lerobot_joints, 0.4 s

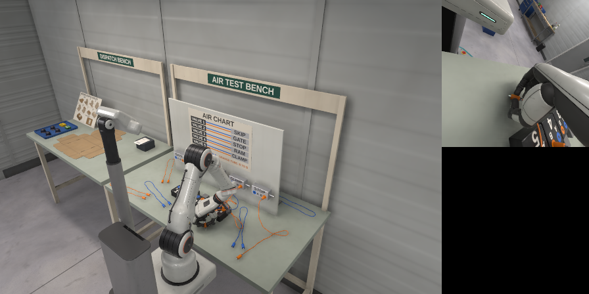R joints -10 26 120 -121 -70 39, 416 182 856, 10 12 -99, -74 67 1, 0, tips 24 51 153, 26 81 155, 9 62 100, -14 57 90, -30 55 81. Torso joints 547. Base. Camera -537 -763 2063, 67 57 -46, 64 -77 -2
{"j1.pos": -9.8, "j2.pos": 26.3, "j3.pos": 120.4, "j4.pos": -120.7, "j5.pos": -70.4, "j6.pos": 39.5, "grip.pos": 0, "thumb_x.pos": 24.1, "thumb_y.pos": 50.8, "thumb_z.pos": 153.3, "index_x.pos": 25.9, "index_y.pos": 80.6, "index_z.pos": 155.2, "middle_x.pos": 9.3, "middle_y.pos": 62.0, "middle_z.pos": 100.4, "ring_x.pos": -13.7, "ring_y.pos": 56.8, "ring_z.pos": 90.0, "little_x.pos": -29.8, "little_y.pos": 55.4, "little_z.pos": 81.1, "t1.pos": 547.5, "forward.pos": 0.0, "left.pos": 0.0, "turn_left.pos": 0.0}

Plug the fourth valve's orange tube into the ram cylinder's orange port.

{"j1.pos": -9.7, "j2.pos": 25.1, "j3.pos": 120.5, "j4.pos": -120.7, "j5.pos": -71.4, "j6.pos": 40.6, "grip.pos": 0, "thumb_x.pos": 27.1, "thumb_y.pos": 70.6, "thumb_z.pos": 144.4, "index_x.pos": 29.6, "index_y.pos": 61.8, "index_z.pos": 145.6, "middle_x.pos": 9.3, "middle_y.pos": 62.0, "middle_z.pos": 93.9, "ring_x.pos": -13.7, "ring_y.pos": 57.8, "ring_z.pos": 83.5, "little_x.pos": -29.2, "little_y.pos": 57.3, "little_z.pos": 75.7, "t1.pos": 547.5, "forward.pos": 0.1, "left.pos": 0.1, "turn_left.pos": 0.0}
